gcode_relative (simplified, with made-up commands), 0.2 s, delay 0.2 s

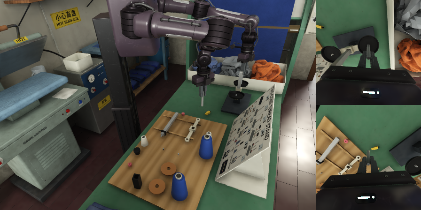R 358 -42 150, 1 0 -100, 88 48 1, 11. L 621 152 176, -2 -8 -100, 67 74 -8, 11. Base. Camera 236 -1002 756, -11 81 -57, 99 7 -9

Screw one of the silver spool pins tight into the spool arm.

T1 G91 G1 X0.0 Y0.0 Z0.0 A0.0 B0.0 C0.0 S0.0
T2 G91 G1 X-1.2 Y-0.6 Z-0.2 A0.0 B-1.9 C-24.7 S0.5
